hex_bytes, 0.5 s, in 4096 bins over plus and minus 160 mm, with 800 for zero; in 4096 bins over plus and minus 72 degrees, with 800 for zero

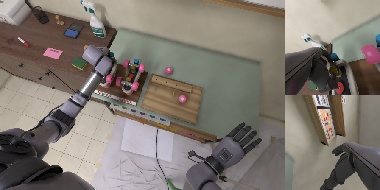R 369 570 44, 82 44 37, 18 -80 57, 96, tips 15 -12 123, 26 105 124, 5 106 125, -16 106 122, -40 102 103. L -209 712 493, -1 100 0, 5 0 -100, 10, tips 15 -28 108, 22 -61 109, 5 -45 63, -12 -43 56, -28 -39 51. Base. Head 33 69. Camera 869, 0 93 36, 100 0 0

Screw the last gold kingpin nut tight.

80080080080080080000080080080080080080080080080080080080080080080082D7ED7F3800801DCDFFF800800800800800800800800800800800800800800800800800800800800
